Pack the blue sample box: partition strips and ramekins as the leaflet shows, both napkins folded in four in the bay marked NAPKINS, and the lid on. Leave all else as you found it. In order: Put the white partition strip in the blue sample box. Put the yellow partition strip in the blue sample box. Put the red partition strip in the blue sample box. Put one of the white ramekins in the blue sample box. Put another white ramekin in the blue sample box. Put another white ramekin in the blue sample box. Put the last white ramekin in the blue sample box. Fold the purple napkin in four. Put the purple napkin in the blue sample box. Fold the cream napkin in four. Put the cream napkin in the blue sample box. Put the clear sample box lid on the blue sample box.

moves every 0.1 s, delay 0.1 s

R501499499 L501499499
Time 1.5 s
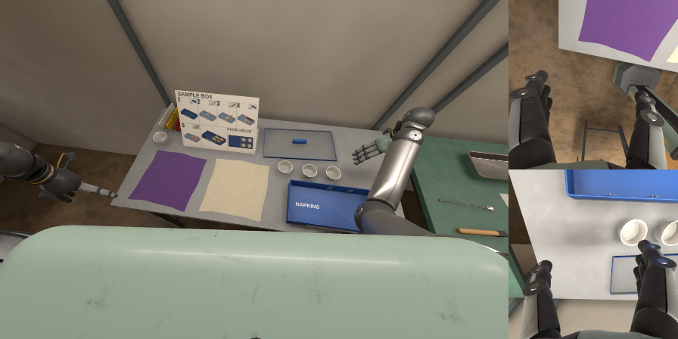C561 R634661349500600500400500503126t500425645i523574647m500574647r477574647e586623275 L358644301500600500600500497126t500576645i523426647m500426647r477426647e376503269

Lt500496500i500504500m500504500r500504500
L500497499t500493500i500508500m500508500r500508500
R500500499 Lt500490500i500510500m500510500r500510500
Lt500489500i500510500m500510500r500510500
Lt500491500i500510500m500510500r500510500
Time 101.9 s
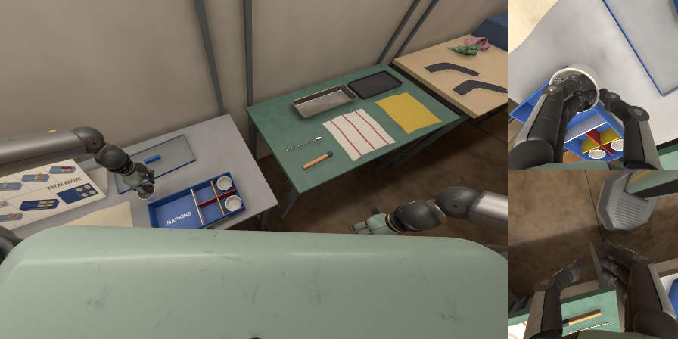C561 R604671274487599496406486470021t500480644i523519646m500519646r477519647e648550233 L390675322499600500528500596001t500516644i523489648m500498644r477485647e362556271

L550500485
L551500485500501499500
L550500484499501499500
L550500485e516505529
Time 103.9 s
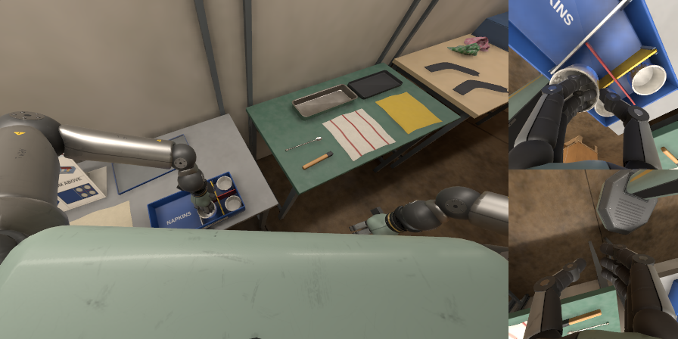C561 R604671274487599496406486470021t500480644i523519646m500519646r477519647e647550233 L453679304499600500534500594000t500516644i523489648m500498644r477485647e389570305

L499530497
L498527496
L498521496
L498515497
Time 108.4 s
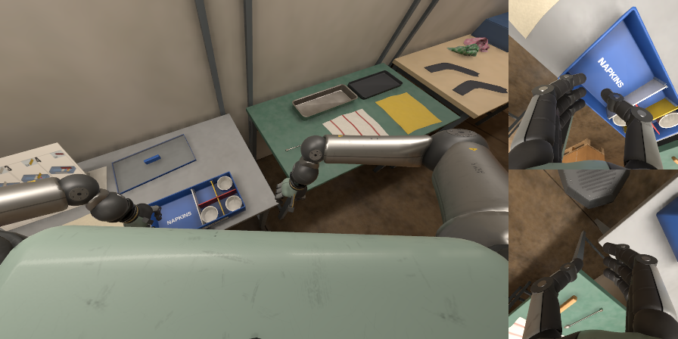C561 R536674311496600500403496522030t500475645i523523647m500523647r477523647e610579301 L405672282500600500534500594022t500521645i523480647m500481646r477481647e357555247

R455501524500510499500e446495528 L498499498
R456501523500510499500e448493523
R456501522500510499500e447494518
R459501521501509498500
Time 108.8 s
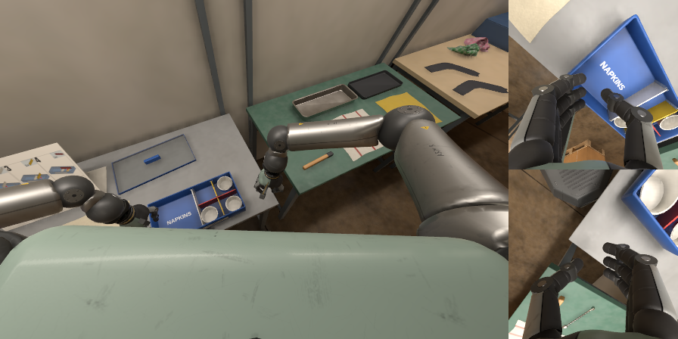C561 R516674321498600500407499537030t500475645i523523647m500523647r477523647e586575314 L403671281499600500534500594022t500521645i523480647m500481646r477481647e356554244

R463500518501508499500
R476500512500506500500
R487499507500503500500
R496499502
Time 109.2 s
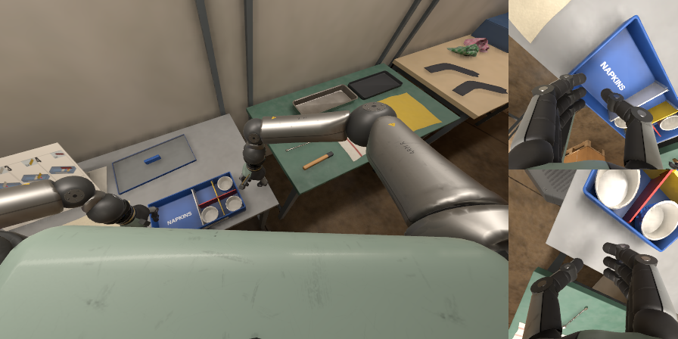C561 R502675329500600499411500546030t500475645i523523647m500523647r477523647e569576318 L404672281499600500534500594022t500521645i523480647m500481646r477481647e357554244

hold
hold
hold
hold
hold
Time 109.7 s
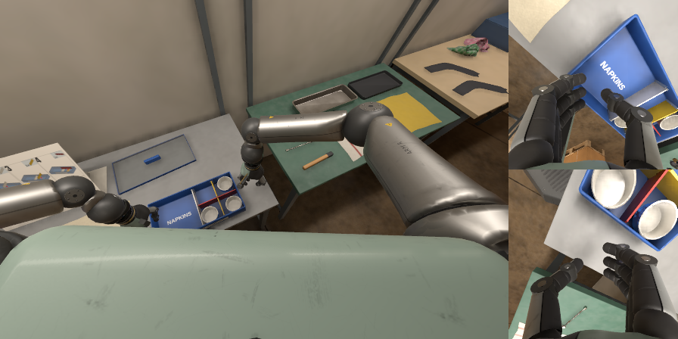C561 R501675329500600500411500547030t500475645i523523647m500523647r477523647e567576318 L404672281499600500534500594022t500521645i523480647m500481646r477481647e357554244

hold
R502499498 L502499499
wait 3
B500501501
B501504503
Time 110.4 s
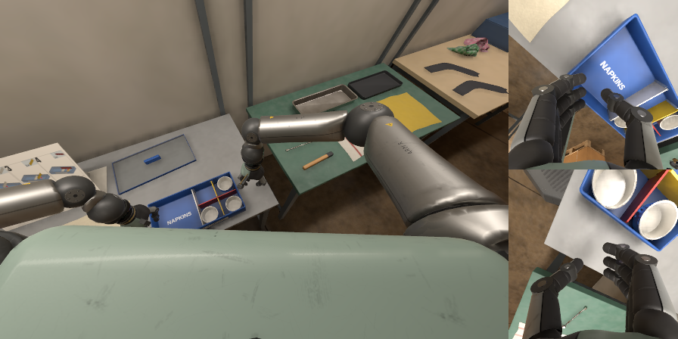C561 R501675329500600500411500546030t500475645i523523647m500523647r477523647e568576318 L404672281499600500534500594022t500521645i523480647m500481646r477481647e357554244

B503509507
L500499499 B505514511
B506519515
B508523519
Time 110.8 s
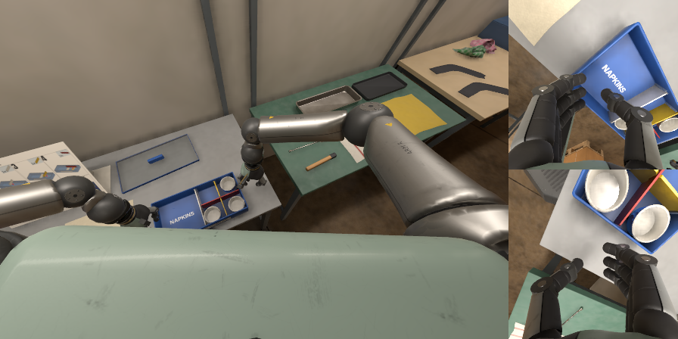C561 R501675329500600500411500546030t500475645i523523647m500523647r477523647e566576318 L403671281499600500534500594022t500521645i523480647m500481646r477481647e355554245

B509528523
B510532526
B511536529
B512539532
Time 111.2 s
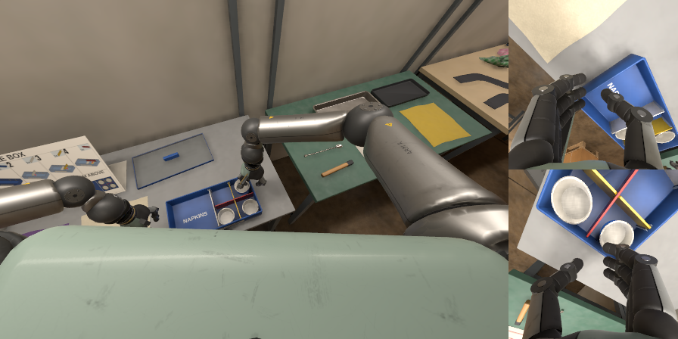C561 R501675329500600500411500546030t500475645i523523647m500523647r477523647e566576318 L403671281499600500534500594022t500521645i523480647m500481646r477481647e356554244

B514543535
B515547537
B515550540
B515553543
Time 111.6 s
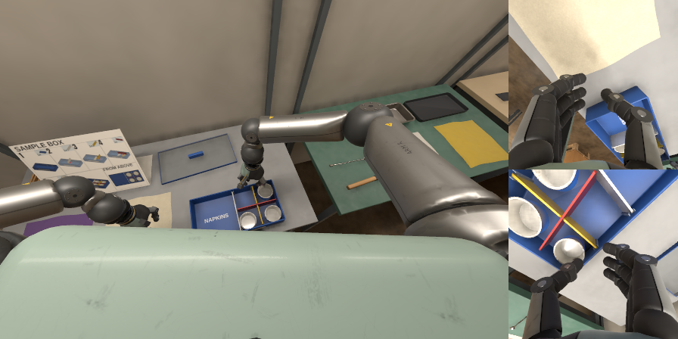C561 R501675329500600500411500546030t500475645i523523647m500523647r477523647e567576318 L403671281499600500534500594022t500521645i523480647m500481646r477481647e356554244

B516555545
B518558547
B518560549
B518563551
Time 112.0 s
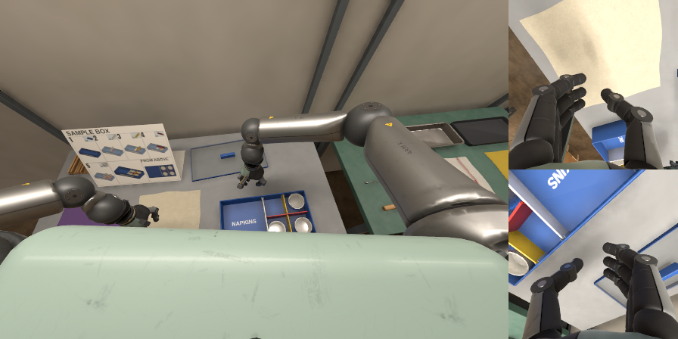C561 R501675329500600500411500546030t500475645i523523647m500523647r477523647e567576318 L404671280499600500534500594022t500521645i523480647m500481646r477481647e356554244

B518563551
B519565552
B519565552
R501499498 B519565553
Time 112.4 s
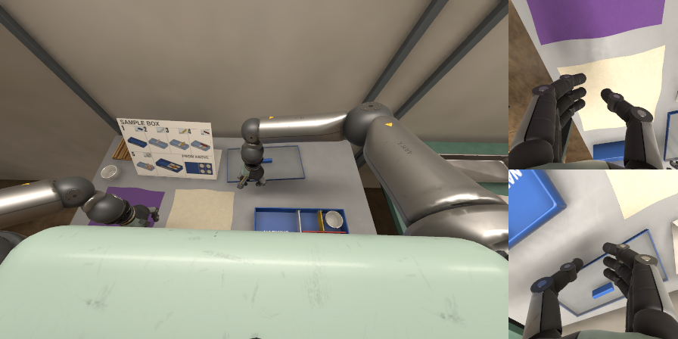C561 R501675329500600500411500546030t500475645i523523647m500523647r477523647e567576317 L404672280499600500534500594022t500521645i523480647m500481646r477481647e356554243

B519565553
B519566553
B519565552
B519563551
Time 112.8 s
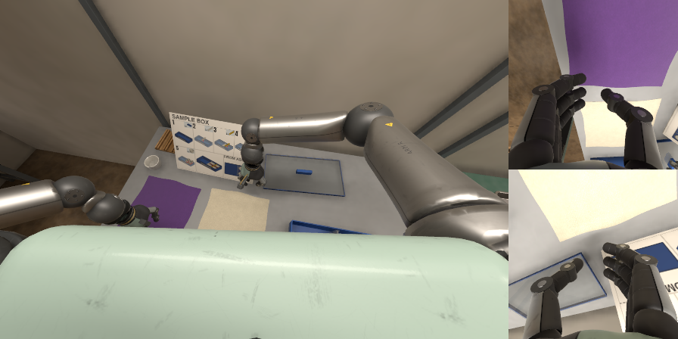C561 R501675329500600500411500546030t500475645i523523647m500523647r477523647e567576318 L404671280499600500534500594022t500521645i523480647m500481646r477481647e356554244

B519563551
B518560549
B517558547
B516555544
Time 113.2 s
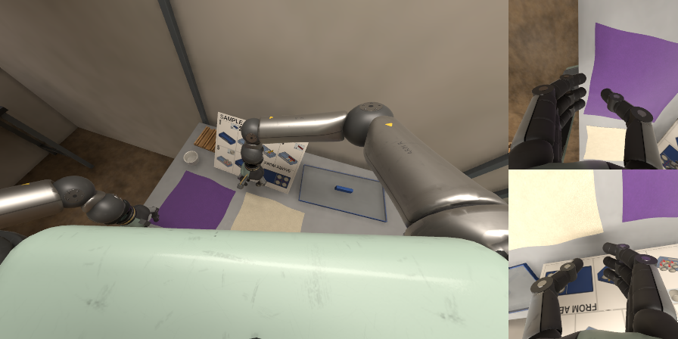C561 R501675328500600500411500546030t500475645i523523647m500523647r477523647e568576317 L404672280499600500534500594022t500521645i523480647m500481646r477481647e357554243

B516553543
B515550541
B514547538
B513543535
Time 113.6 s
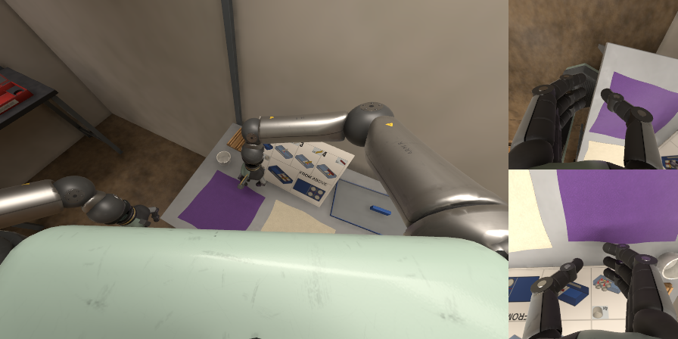C561 R502675329500600500411500546030t500475645i523523647m500523647r477523647e568576318 L404671280499600500534500594022t500521645i523480647m500481646r477481647e357554244

B513540533
B512536529
B510531525
B509528522
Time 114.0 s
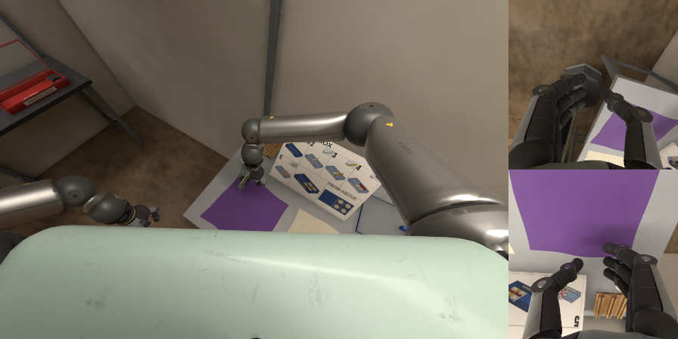C561 R502675329500600500411500546030t500475645i523523647m500523647r477523647e568576318 L404672280500600500534500594022t500521645i523480647m500481646r477481647e357554244

B507523519
B506518515
B504513511
B503509507
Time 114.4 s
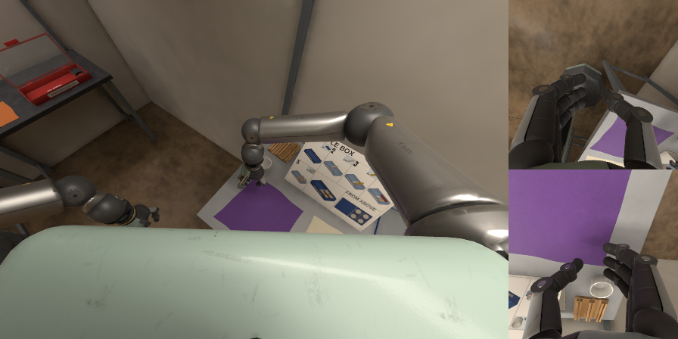C561 R502675329500600500411500546030t500475645i523523647m500523647r477523647e569576318 L404672280500600500534500594022t500521645i523480647m500481646r477481647e357554244

hold
hold
hold
hold
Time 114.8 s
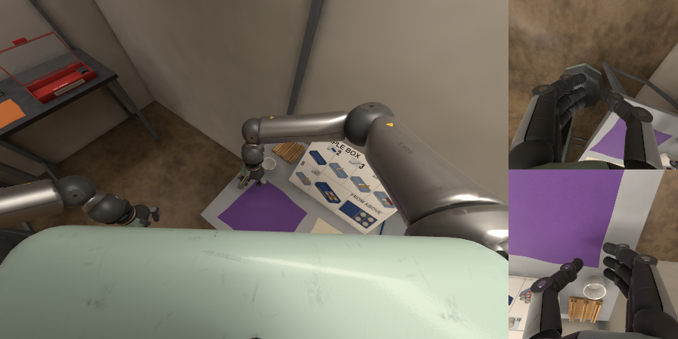C561 R502675329500600500411500546030t500475645i523523647m500523647r477523647e568576318 L404672280499600500534500594022t500521645i523480647m500481646r477481647e357554244

hold
hold
R506502508
R515504518
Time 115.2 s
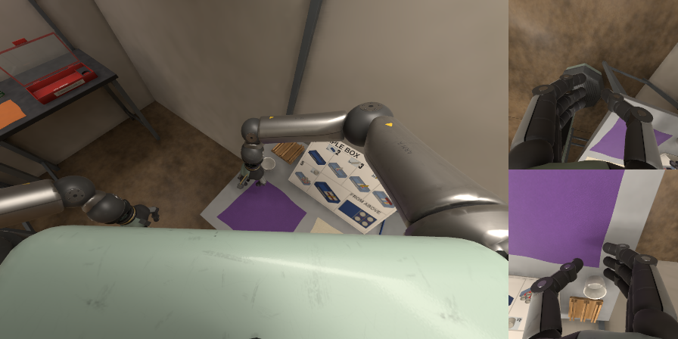C561 R501675329500600500411500546030t500475645i523523647m500523647r477523647e567576318 L404672281499600500534500594022t500521645i523480647m500481646r477481647e356554244

R523507528
R528509535
R529509538
R529509539501501500500
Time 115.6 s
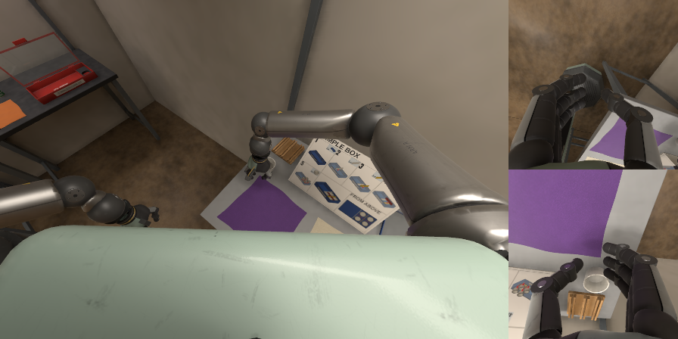C561 R510678340500600500411500546030t500475645i523523647m500523647r477523647e571576318 L404671281499600500534500594022t500521645i523480647m500481646r477481647e357554244

R528509537
R527509535
R521506527
R514504517
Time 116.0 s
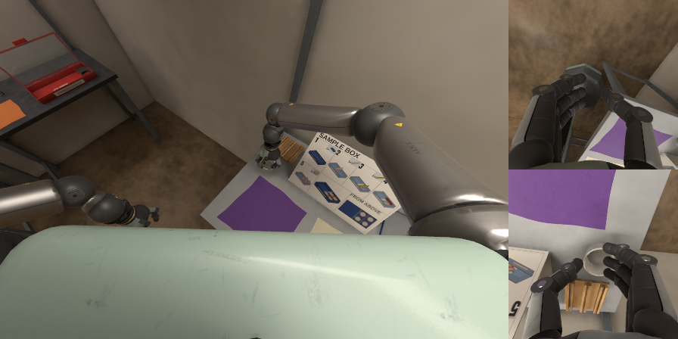C561 R522683357500600500412500547030t500475645i523523647m500523647r477523647e573576317 L404672280499600500534500594022t500521645i523480647m500481646r477481647e357554244

R508501508
R503500502
hold
hold
